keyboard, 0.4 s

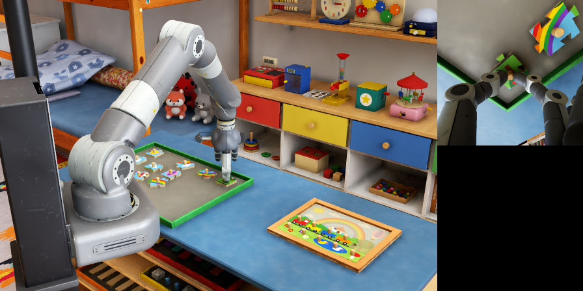R 14 807 1644, 0 100 0, 1 0 100, 8, tips 0 -16 176, 30 120 161, 0 15 178, -30 119 162. Base. Camera 845, -1 39 92, 100 2 0

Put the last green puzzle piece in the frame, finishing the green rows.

> r23 x8 thumb 0 5 -2 index 0 -10 8 middle 0 -6 -3 ring 0 -10 9
